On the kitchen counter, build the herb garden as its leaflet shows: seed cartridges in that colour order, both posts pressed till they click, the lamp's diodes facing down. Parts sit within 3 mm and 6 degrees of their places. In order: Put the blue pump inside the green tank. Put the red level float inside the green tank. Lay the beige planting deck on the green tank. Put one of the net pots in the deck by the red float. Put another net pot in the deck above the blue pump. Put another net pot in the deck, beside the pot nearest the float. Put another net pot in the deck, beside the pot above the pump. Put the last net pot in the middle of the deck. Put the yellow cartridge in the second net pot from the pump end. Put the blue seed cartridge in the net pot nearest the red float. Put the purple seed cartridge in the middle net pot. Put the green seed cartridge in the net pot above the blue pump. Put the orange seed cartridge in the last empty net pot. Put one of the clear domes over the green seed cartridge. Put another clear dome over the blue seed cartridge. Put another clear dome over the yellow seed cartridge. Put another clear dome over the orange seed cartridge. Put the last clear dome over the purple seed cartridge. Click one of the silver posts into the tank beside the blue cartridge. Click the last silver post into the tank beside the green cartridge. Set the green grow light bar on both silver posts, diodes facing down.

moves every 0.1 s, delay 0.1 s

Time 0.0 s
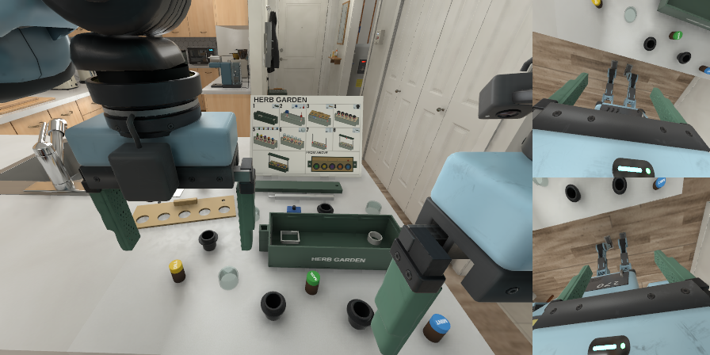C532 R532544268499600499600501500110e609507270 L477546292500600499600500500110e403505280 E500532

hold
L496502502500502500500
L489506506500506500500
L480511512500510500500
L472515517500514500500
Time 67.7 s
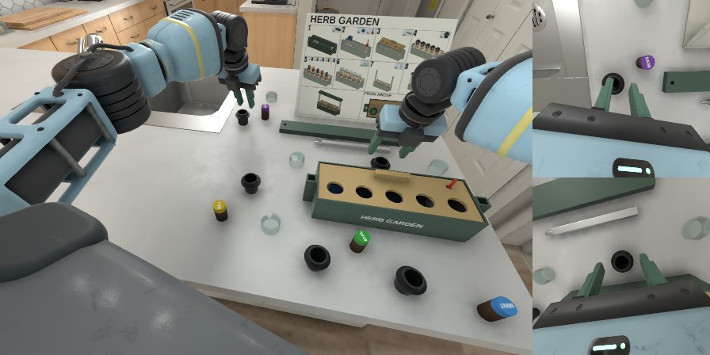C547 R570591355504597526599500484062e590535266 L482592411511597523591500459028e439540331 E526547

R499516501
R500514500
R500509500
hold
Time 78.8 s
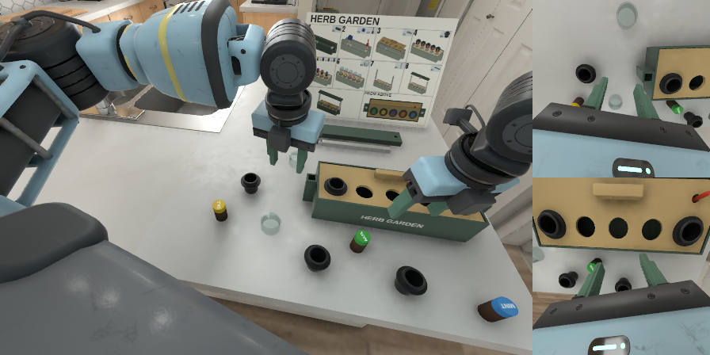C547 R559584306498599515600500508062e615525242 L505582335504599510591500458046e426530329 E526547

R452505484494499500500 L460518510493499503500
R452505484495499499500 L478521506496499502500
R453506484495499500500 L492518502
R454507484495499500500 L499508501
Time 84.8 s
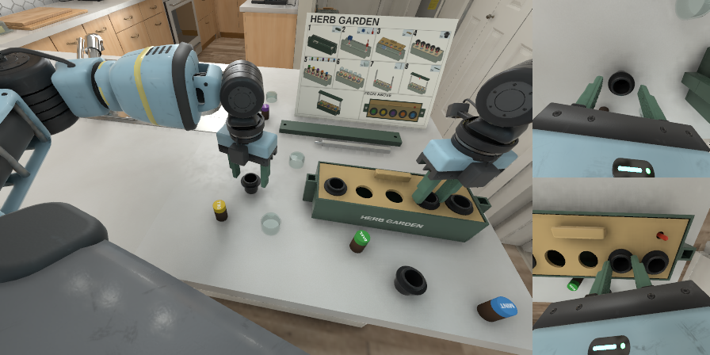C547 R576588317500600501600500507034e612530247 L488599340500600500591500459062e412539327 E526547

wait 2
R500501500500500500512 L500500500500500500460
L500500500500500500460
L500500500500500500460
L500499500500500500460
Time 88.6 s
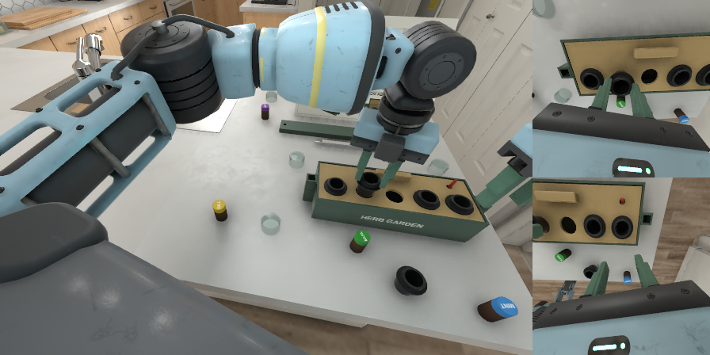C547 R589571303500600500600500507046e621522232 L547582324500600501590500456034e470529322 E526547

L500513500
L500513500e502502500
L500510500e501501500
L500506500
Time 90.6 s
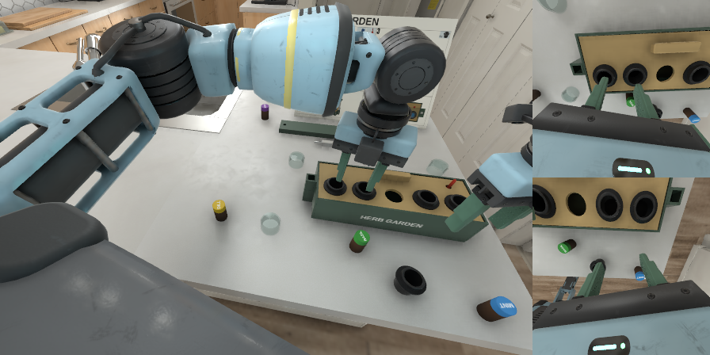C547 R576578295500600500600500508062e621524231 L538583324500600501590500456046e461529326 E526547

R463523475500499501500e496503507 L450501497e452496507
R470523479e495504509 L450501497499499501500
R480521485499499500500e497507508 L450502497
R490513493 L450500498
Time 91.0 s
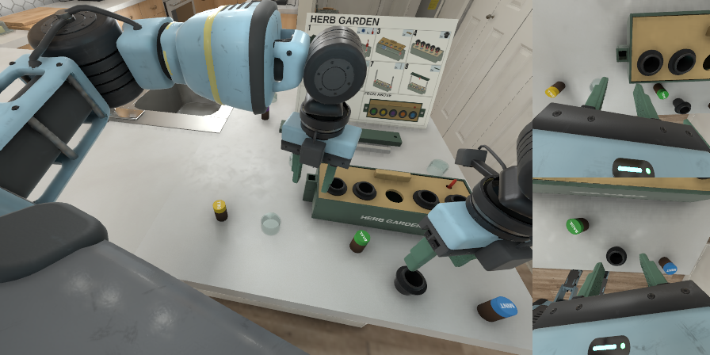C547 R561588285500600500600500509062e620526234 L516583322500600501590500457046e439528330 E526547

R496506497 L449501498500499500500
L450502498
L450502497
L451506497499499501500
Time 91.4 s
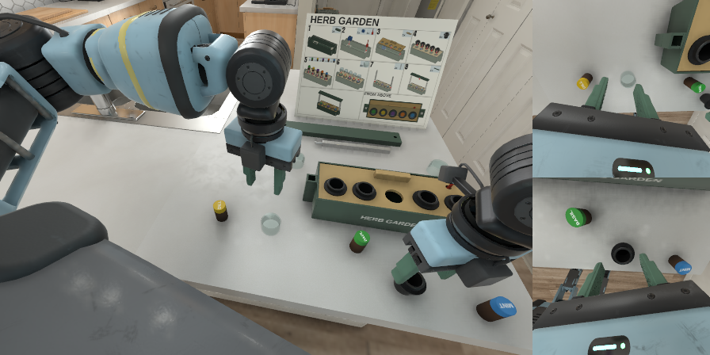C547 R558592283501600500599499510062e620528236 L494583321501600501591500458046e417530328 E526547

L454513498
L464518499
L480520499
L493515499
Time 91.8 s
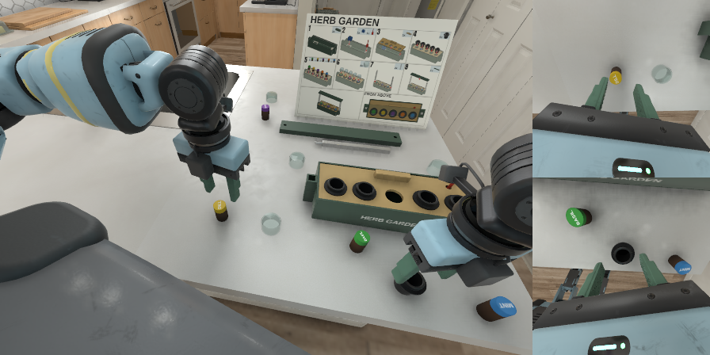C547 R558592283501600500599499510062e620528236 L475588320500600500591500459046e398535321 E526547

L499507500
hold
hold
hold
R502507501500500501500
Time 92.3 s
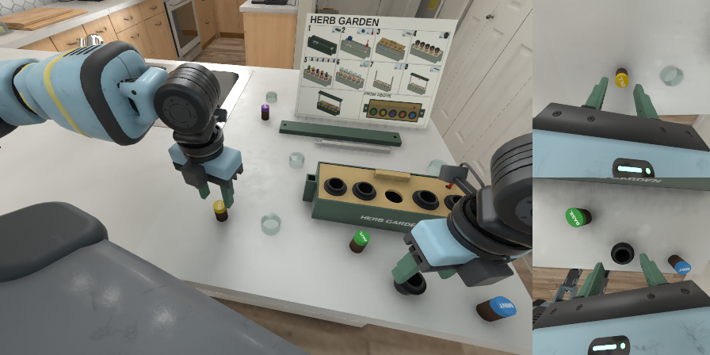C547 R558592283501600500599499510062e620528236 L473592320500600500591500459046e396537320 E526547

R504514502
R503517501
R500515501
R500509500
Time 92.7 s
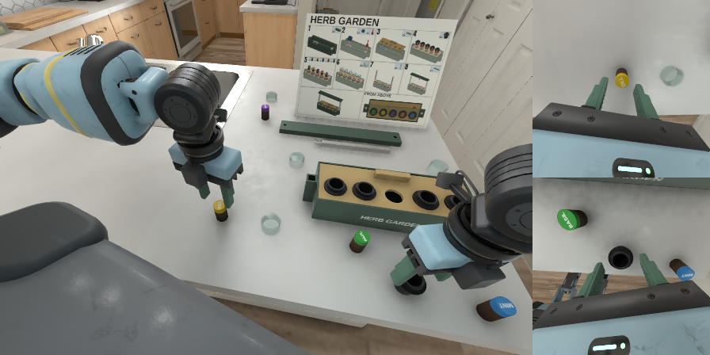C547 R559596283500600500599500510062e620531236 L473592320500600500591500459046e396537320 E526547

R500503500
hold
hold
R500500500
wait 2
R500500500500500500460
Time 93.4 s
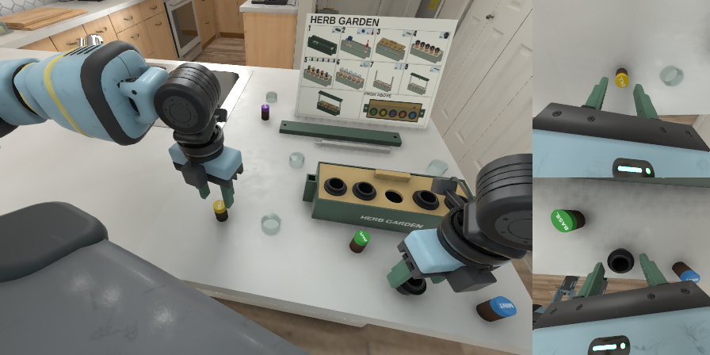C547 R559599283500600500599500510062e621532236 L473592320500600500591500459046e396537320 E526547

R500500500500500500460
R500500500500500500460
R500500500500500500460
R500500500500500500490
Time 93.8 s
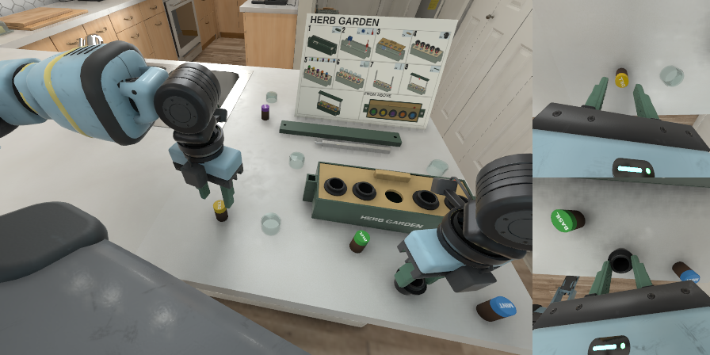C547 R559599283500600500599500510034e621532236 L473592320500600500591500459046e396537320 E526547

R500500500500500500490
R500495500500500500490
R500487500
R500476504
R501466511e496482501
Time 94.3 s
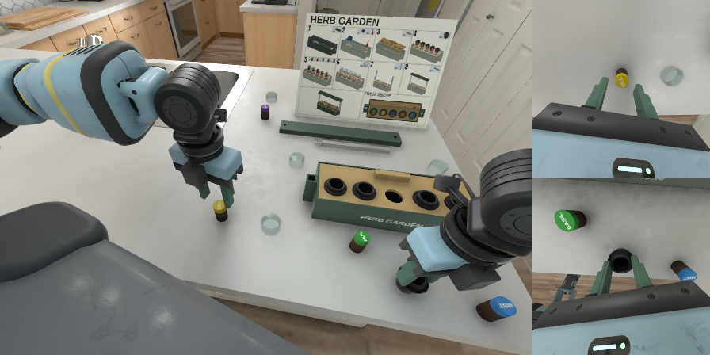C547 R559596283500600500599500510034e621531236 L473592320500600500591500459046e396537320 E526547

R502463522500501500500e491480506 Le500496500
R502468533e488486513
R503476540e484490519
R504485545500501500500
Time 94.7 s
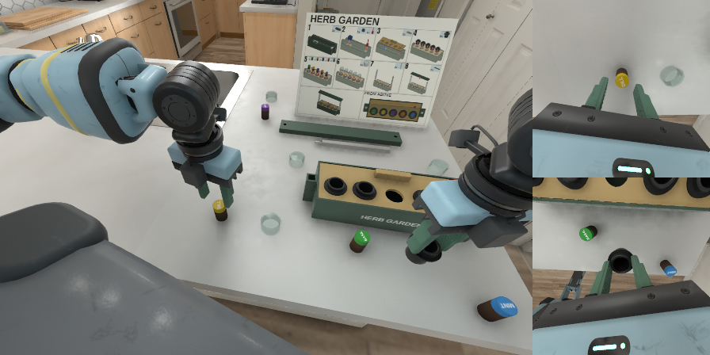C547 R560581292499600500600501509034e617523239 L473592320500600500591500459046e396535320 E526547

R504490547 L500501500
R504493547501501499500
R504498540501501499500
R503504528
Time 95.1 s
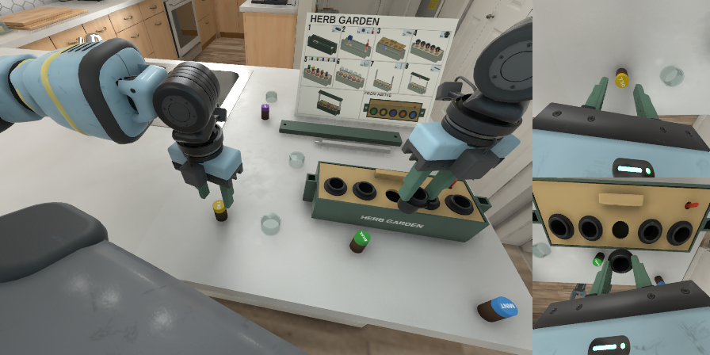C547 R561575312499600499600501508034e608523249 L473592320500600500591500459046e396535320 E526547

R502505516
R501503506
hold
hold
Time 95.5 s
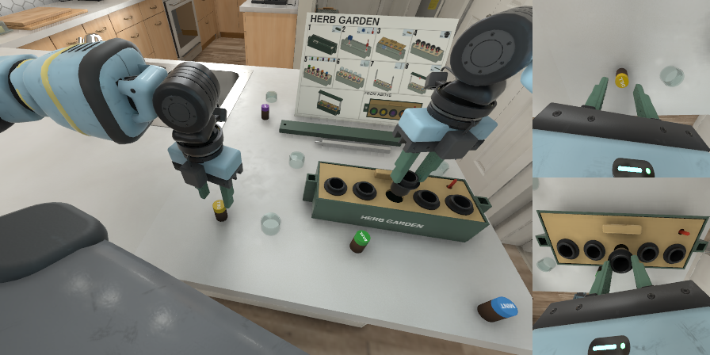C547 R562577320500600500600500507034e603524254 L473592320500600500591500459046e396535320 E526547

hold
hold
R500506500e499499501 L500501500500500500506
R500511499500500499500 L500502500
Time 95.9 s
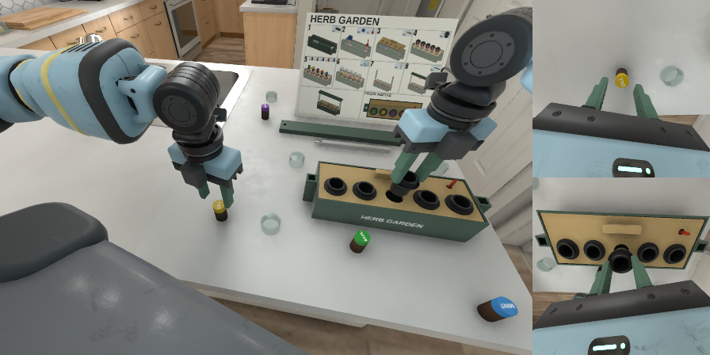C547 R562577320500600500600500507034e603524254 L473592320500600500591500459046e396535320 E526547

R500511499 L500505499
R500510500 L501506499
R500511501 L501507500
R500513500 L500507500
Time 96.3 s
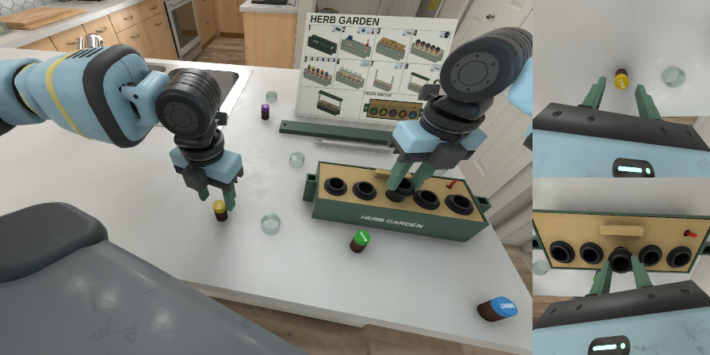C547 R562582320501600500600499508034e604526254 L473594320500600500591500459052e396536320 E526547

R500513500 L500507499
R500512500 L500507500
R500509500 L500505500
R500506500 L500503500
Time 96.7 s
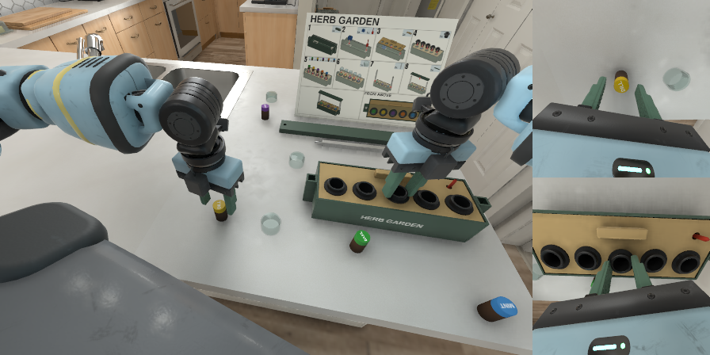C547 R562588320501600500600499507034e604528254 L473597320500600500591500459052e396538320 E526547

R500503500
hold
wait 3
R500502500500501500511 L500500500500500500460
L500500500500500500460
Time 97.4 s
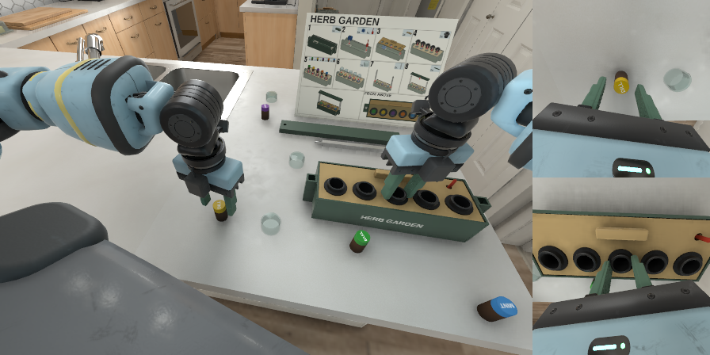C547 R562588320501600500600499507034e604529255 L473598320500600500591500459052e396538320 E526547

L500500500500500500460
L500500500500500500468
hold
hold
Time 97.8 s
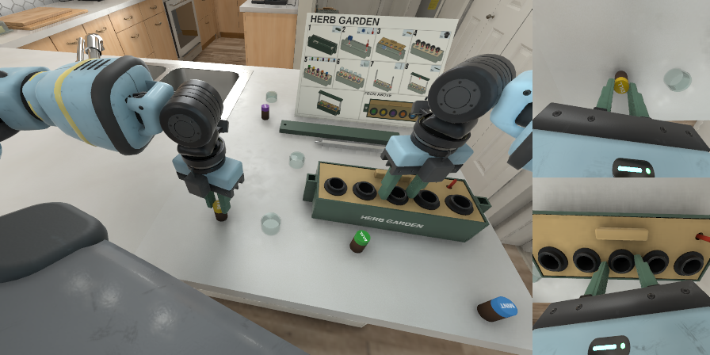C547 R562589320501600500600499507045e604529255 L473598320500600500591500459024e396538320 E526547

R500497500 L500497500
R500490500 L500492500
R504485492500499500500 L500484500
R511486479e516489482 L500475500
R518492467e525491472 L500479500
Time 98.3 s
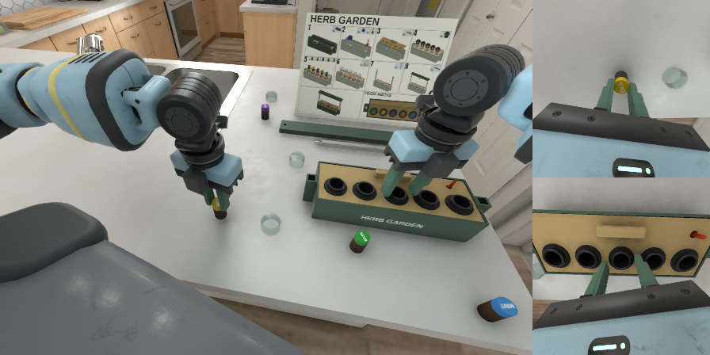C547 R563585319501600500600499507045e605528253 L473594319500600500591500459024e396537320 E526547

R522500460 L500495499
R523504458 L501505500500500500500
R523506458500499501500
R523505457
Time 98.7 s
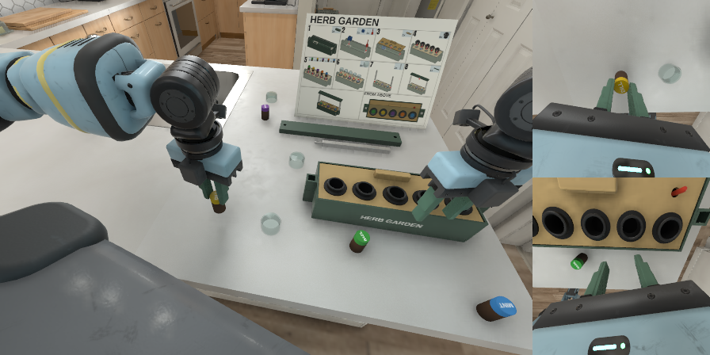C547 R572584303501600500600499508045e617527239 L473590320500600500591500459024e396535320 E526547

R524505456e523503456
R524507456499499500500e519503456
R522509457
R518511465
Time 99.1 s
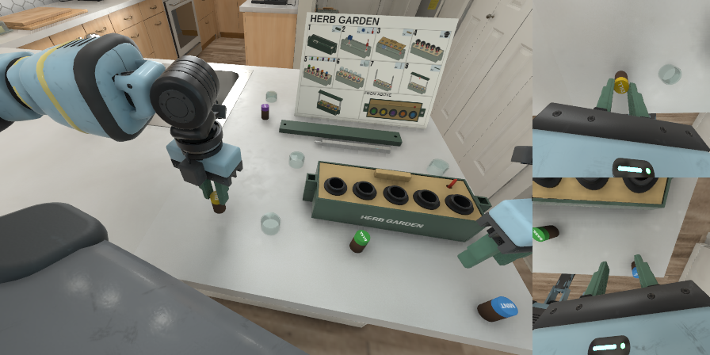C547 R582586284500600500600500509045e627528220 L473590320500600500591500459024e396535320 E526547

R512514476
R506510487
R502505495
hold
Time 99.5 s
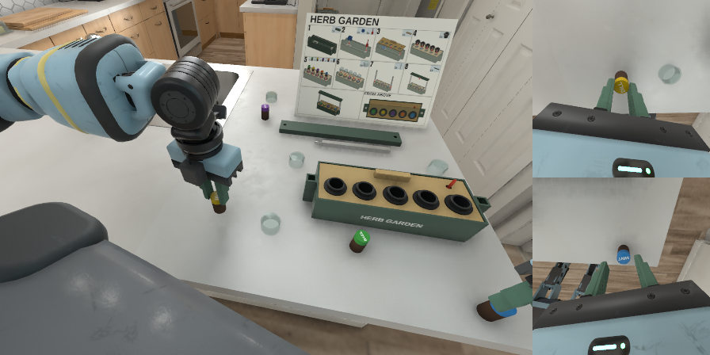C547 R588591272500600500600500509045e631532208 L473590320500600500591500459024e396535320 E526547

hold
hold
hold
R501505501501499500507
R503510502
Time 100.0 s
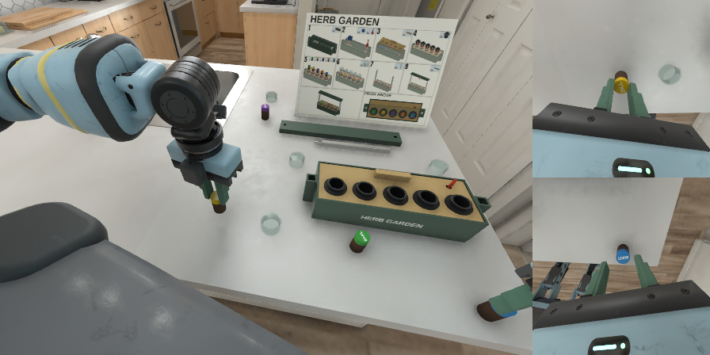C547 R588592272500600500600500509045e631532207 L473590320500600500591500459024e396535320 E526547

R503513501
R501512500
R500508500
hold
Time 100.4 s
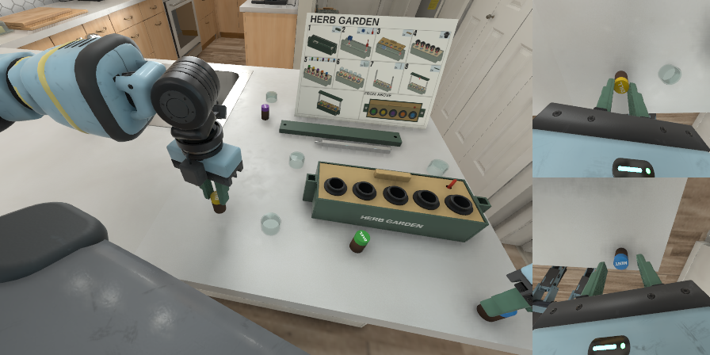C547 R589597272500600500599500510052e632535207 L473590320500600500591500459024e396535320 E526547

hold
hold
hold
R500500500500500499460
R500500500500500499460
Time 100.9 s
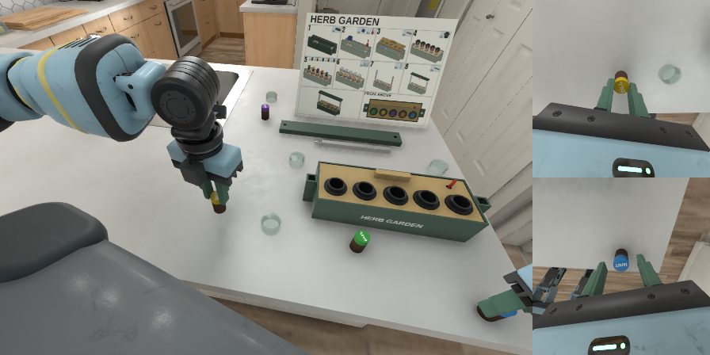C547 R589597273500600501599500510051e632535207 L473590320500600500591500459024e396535320 E526547

R500500500500500500460
R500500500500500500470
hold
hold
R499495500 L503499498500501500500
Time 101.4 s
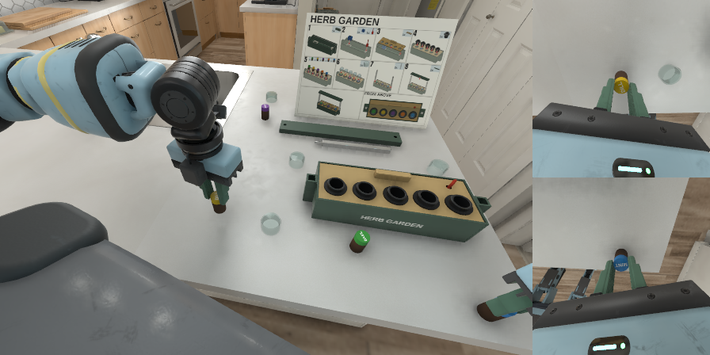C547 R589597273500600501599500510024e632535208 L473590320500600500591500459024e396535320 E526547

R498488501 L510496494500503500500
R493479503 L521491488500507500500
R485471507e495484514 L531487482500510500500
R477467510499501501500e492478521 L537485478500512500500e542484514
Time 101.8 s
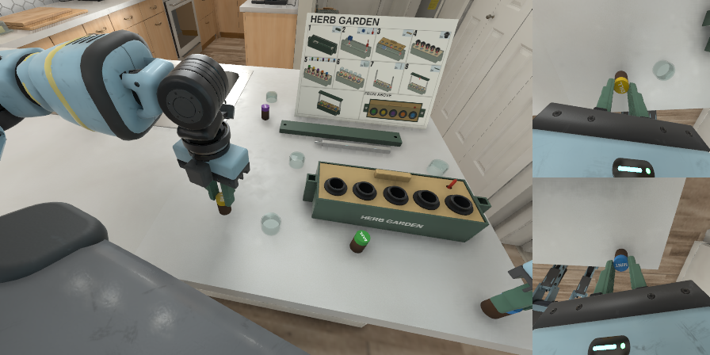C547 R587592273501600501599499510024e631533208 L478588317500600500589500454024e401534322 E526547

R471467512 L539484477500512500500
R469468513500502500500 L540484477500512500500
R469471513 L539485476500513500500
R473475512 L540484477500513499500
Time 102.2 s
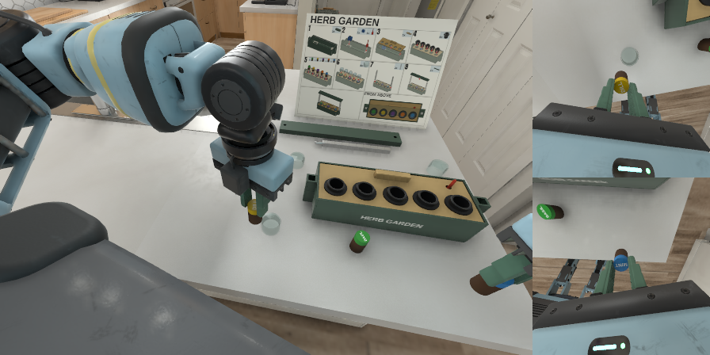C547 R576578278500600500600500508024e627524219 L495582307499600500579501439024e421528328 E526547

R480482508 L539484477500512500500
R488490505500501501500 L539484477500512500500e547485496
R495496501 L539484476500513500500
R500500500500500500500 L534486480500511500500
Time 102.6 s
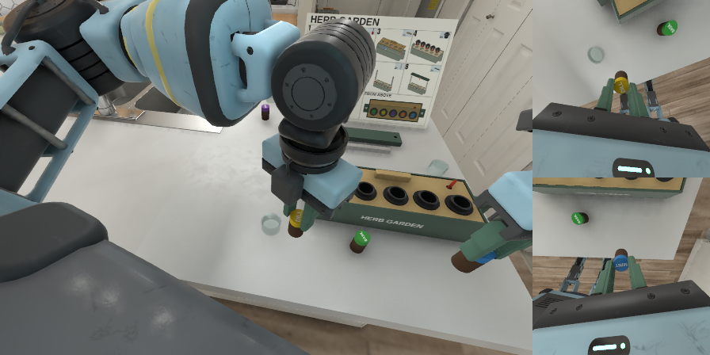C547 R566570282500600500600500507024e622519227 L512574297500600501566501425024e442522328 E526547

R500500500 L525490486500508499500
L514495492499504499500
L505498497
R500500500 L501499499500500500500
